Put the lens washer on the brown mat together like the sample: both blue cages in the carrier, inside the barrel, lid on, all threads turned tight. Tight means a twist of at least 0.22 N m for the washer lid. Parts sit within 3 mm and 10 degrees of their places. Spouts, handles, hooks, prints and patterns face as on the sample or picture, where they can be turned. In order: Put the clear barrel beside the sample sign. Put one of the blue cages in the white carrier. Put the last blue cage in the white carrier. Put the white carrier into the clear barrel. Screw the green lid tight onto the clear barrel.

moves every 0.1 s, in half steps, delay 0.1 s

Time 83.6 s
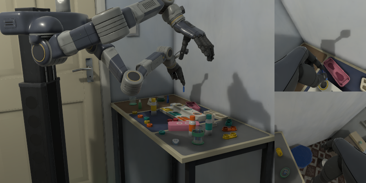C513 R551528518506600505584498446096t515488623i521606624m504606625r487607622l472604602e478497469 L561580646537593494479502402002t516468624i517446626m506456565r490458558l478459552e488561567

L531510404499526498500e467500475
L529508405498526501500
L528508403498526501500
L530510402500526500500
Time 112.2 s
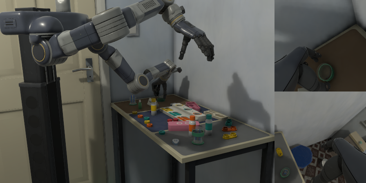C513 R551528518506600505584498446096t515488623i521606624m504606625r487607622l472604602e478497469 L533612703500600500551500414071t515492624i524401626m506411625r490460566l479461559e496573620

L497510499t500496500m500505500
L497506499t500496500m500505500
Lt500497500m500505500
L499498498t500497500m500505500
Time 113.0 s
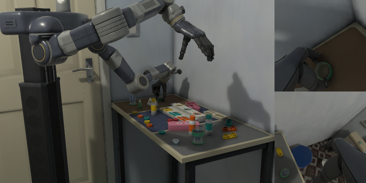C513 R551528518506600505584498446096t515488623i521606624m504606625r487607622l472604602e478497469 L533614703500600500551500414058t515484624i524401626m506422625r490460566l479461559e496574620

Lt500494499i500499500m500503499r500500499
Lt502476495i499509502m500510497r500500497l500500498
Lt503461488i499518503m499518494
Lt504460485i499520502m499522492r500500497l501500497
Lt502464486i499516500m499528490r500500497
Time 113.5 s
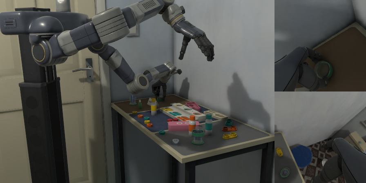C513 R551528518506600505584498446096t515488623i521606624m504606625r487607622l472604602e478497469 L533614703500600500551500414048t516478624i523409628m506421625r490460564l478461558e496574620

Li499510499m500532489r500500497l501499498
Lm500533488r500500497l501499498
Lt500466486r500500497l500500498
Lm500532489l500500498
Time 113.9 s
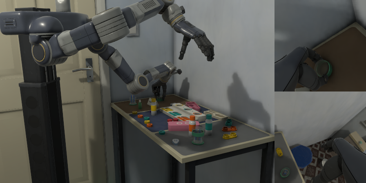C513 R551528518506600505584498446096t515488623i521606624m504606625r487607622l472604602e478497469 L533614703500600500551500414042t518475623i523417628m505420626r490460561l479460555e496574620

L497494499t499465486m500531489r500499497l500500498
L497486499
L499466498i500507500l500499498
L497448497500498500500
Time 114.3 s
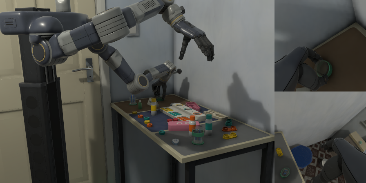C513 R551528518506600505584498446096t515488623i521606624m504606625r487607622l472604602e478497469 L533613704500600500551500414042t518475624i522417628m504420626r490459558l479460553e496573620

L484430494500492500500t499465486r499499499
L472424490500484500500
L459446485501474502500
L451474482501466502500t498465486m501531488r500498499l500499499
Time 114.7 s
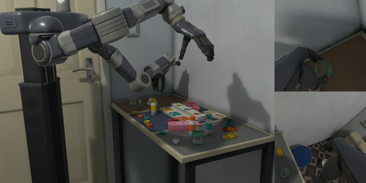C513 R551528518506600505584498445096t515488623i521606624m504606625r487607622l472604602e478497469 L530599702500600500556500417042t517475624i523417628m504420626r490459556l478459551e499570620

L446492482499464503500
L445498482499464503500
L444498481501464502500
L446498480498464501500
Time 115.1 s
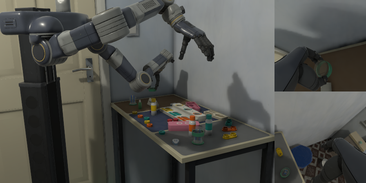C513 R551528518506600505584498446096t515488623i521606624m504606625r487607622l472604602e478497469 L519596699499600500576501435042t515475624i523417628m505420626r490457556l478458550e499571618

L446498480498464501500e507494491
L444498481499464503500e513488486
L446498482499464503500e517484484
L446498482498464501500e522478484
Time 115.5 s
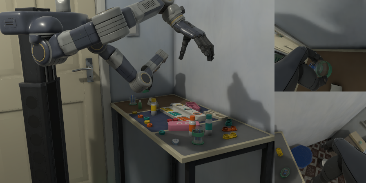C513 R551528518507600505584497446096t515488623i521606624m504606625r487607622l472604602e478497469 L507596694498600499591501458042t515476624i523418628m505420626r490457556l478458550e500570616

L446498480498466501500e520478487
L446500482499466503500e518480492
L449506483499466503500e515482496
L454510485501470502500e514482496
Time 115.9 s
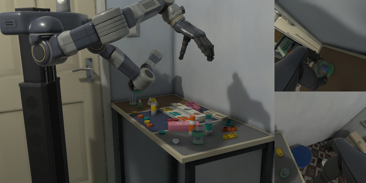C513 R551529518506600505584498445096t515488623i521606624m504606625r487607622l472604602e478497469 L495596690498600497599502484042t515476624i523418628m505420626r490457556l478458550e504566614

L467520490500480500500e513484494
L482526494500490500500e510486493
L494518496e505492496
hold
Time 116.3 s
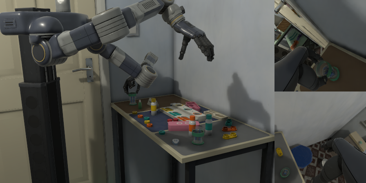C513 R551528518506600505584498446096t515488623i521606624m504606625r487607622l472604602e478497469 L488601688498600497600502501042t515476624i523418628m505420626r490457556l478458550e507562613

hold
L497498499
hold
L498502501497500499500
L501504502496500500500e511486504
L501506502e514482503
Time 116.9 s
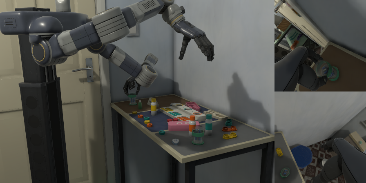C513 R551528518506600505584498446096t515488623i521606624m504606625r487607622l472604602e478497469 L488602688498600496600502501042t515476624i523418628m505420626r490457556l478458550e507562613

L501508502497500499500e510486502
L500508500e504492500
L499506498
hold
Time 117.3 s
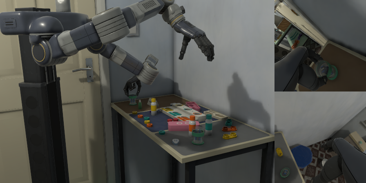C513 R551528518506600505584498445096t515488623i521606624m504606625r487607622l472604602e478497469 L489604688498600494600502501042t515476624i523418628m505420626r490457556l478458550e509559613

L497500499t499465486i499507499m501532487
hold
hold
hold
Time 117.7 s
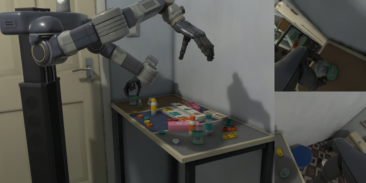C513 R551528518506600505584498446096t515488623i521606624m504606625r487607622l472604602e478497469 L489604688498600494600502501042t512476624i523419628m508420626r490457556l478458550e509559613

Lt504464486i498505500m497531488
hold
Lt506464486
hold
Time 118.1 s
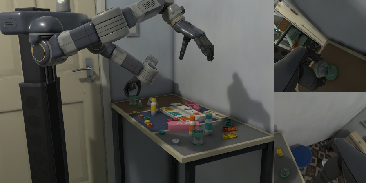C513 R551528518506600505584498446096t515488623i521606624m504606625r487607622l472604602e478497469 L489604688498600494600502501042t511476623i523419628m506420626r490457556l478458550e509559613

hold
hold
hold
R492502506504496498500t500506501i500494501m500493500r500493500l500495503 L497508497506512498500
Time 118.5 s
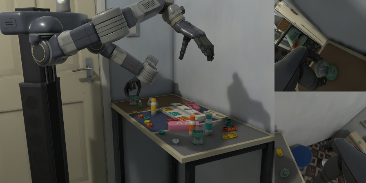C513 R551528518506600505584498446096t515488623i521606624m504606625r487607622l472604602e478497469 L489604688498600494600502501042t513477624i523419628m506420625r490457556l478458550e509559613

R487508514508492494500t500512501i500488501m500488500r500488500l500491505 L498514494511528495500t505464486i498506500
R481514521516488491500t500512501i500487501m500488500r500488500 L497514493509550496500
R477518532521484489500t500513500i500488500m500488500r500488500l501490504 L498514494501572497500
R474520541525482487500t500511500i500490500m500488500r500489500l501490503 L497514497497580499500e442552436
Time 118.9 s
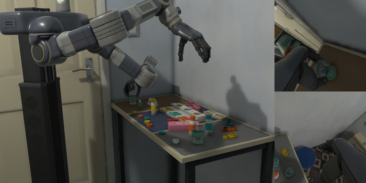C513 R549530521510599512587498450082t515498624i521594626m504596625r488596622l472597606e476500466 L489605688500600500598501480042t515477624i522418628m505421625r490457556l478458550e505563605

R474520546526480489500t500512500i500495500m500497500r500494500l501494502 L497514497500582500500
R475522543526480489500t500503500m500498500l500496501 L497514497500582500500
R475522543528480490500t500509500i500495500m500497500r500498500 L497514497498582501500t500463486
R473522544529480492500t501521497i500488499m500492499 L497516497498582501500
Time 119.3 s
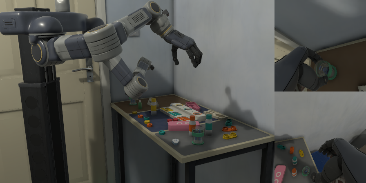C513 R544535531515593533593498463061t515511624i521586626m504588625r488587622l473588609e472510459 L488605687500600501568501427042t517477624i522418628m505421625r490457556l478458550e492574592

R475522543527480493500t500503500i500499500m500499500 L497516499497582499500
R477524543527480493500t500492500m500501500 L497514499496582500500t503462484i500508500m500526492
R477524543528480494500m500502500 L497514499498580501500e402548520
R477522543527482497500 L497516499498566501500e379550537
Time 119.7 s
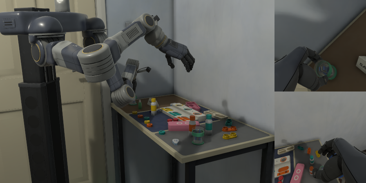C513 R538540541514583555597499478051t515517624i521582626m504584625r488585622l473587610e468524455 L487605687500600500513500401042t517476624i522418628m505421625r490457556l478458550e476583590

R480520539524484496500 L500514500498546501500e379540548
R485516530518488497500 L501512502496524500500t501465486i500510500m501528492e427520533
R491510519513492499500 L503512501496510500500e477506512
R498504510 Le497500499
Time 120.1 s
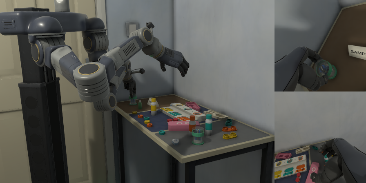C513 R534544549508571570599499489059t515510624i521584626m504584625r488585622l473587610e464537454 L487605687500600501478501402041t519475623i522417628m504420625r490457556l478458550e454591598

R500502504 Lt500464485
hold
hold
hold
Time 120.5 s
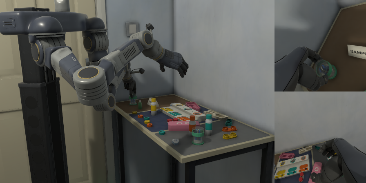C513 R533544550507569572600499491059t515510624i521584626m504584625r488585622l473587610e463539454 L487605687500600501477501403041t519475623i522417628m504420625r490457556l478458550e453591599

hold
R500500504 Lt499465485
hold
hold
hold
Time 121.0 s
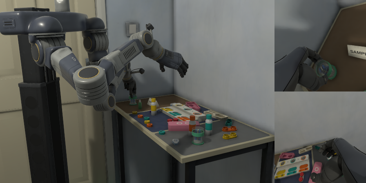C513 R533545550507569572600499491059t515510624i521584626m504584625r488585622l473587610e463538454 L487605687500600501477501403042t517475623i522417628m504420625r490457556l478458550e453591599

R494502507503498501500 L502504499e503502503
R491506510504496500500 L502494499e504502509
R491508510504496498500 L501480502e505502517
R491506508504496498500 L498466501
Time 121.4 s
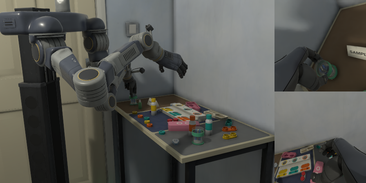C513 R533545552506567574600499493059t515510624i521584626m504584625r488585622l473587610e463540454 L487604687500600500477500403042t517475623i523417628m505420626r490457556l478458550e454591599

R490506507504496500500 L497458497t500465486m501529490e508502529
R488508507504496500500 L498452494499498498500e513502531
R490508507504498500500 L498450494e517500534
R488510507506496499500 L502452484500494500500e509500527
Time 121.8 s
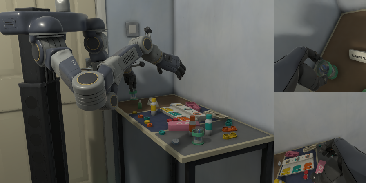C513 R531547554504565576600499496059t515510624i521584626m504584625r488585622l473587610e461543455 L487594686500600500478500403042t517475623i523417628m506419626r490457556l478458550e456592606

R483514512509494501500 L507458451500480500500e493502509
R480518515511494500500 L513466423500470500500
R480520515511492500500 L515480409500466500500
R482518514511492500500e484534509 L514492416500470500500
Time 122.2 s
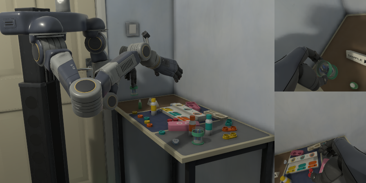C513 R527550557500560580600500500059t515510624i521584626m504584625r488585622l473587610e458548455 L490586674500600500494500400042t516475623i523417628m506419626r490457556l478458550e455592608

R487512510 L508498447500480500500
R490508507503498501500 L503500471500488500500
R493506505502498499500 L504500479498492501500
R493506505504498498500 L505498481498492501500
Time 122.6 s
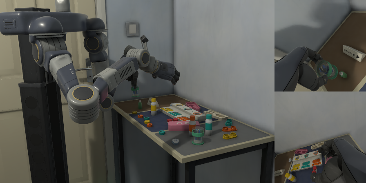C513 R525553559497556583600500503059t515510624i521584626m504584625r488585622l473587610e456553456 L491586663500600501508501400042t516475623i523417628m506419626r490457556l478458550e450593608

R493506505 L505496481499492498500t502465486e513496484
R493506505503498501500 L502498480499492498500e514494466
R493504505503498501500 L501500478498492501500e516496461
R493504503503498501500 L501502478499492503500e513496468
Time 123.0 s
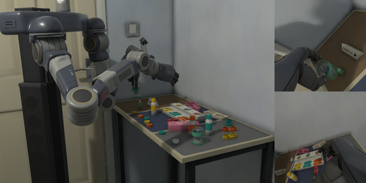C513 R524555560496554584600500505059t515510624i521584626m504584625r488585622l473587610e455555457 L493585658500600500515500401042t516475623i523417628m506419626r490457556l478458550e453592604

R490510507504496500500 L506500467500488500500e514492457
R486516513506496499500 L508498447500480500500e521482428
R484522513509494501500 L511498430500474500500e523472407
R482526514511492500500 L512496416500470500500e519460396
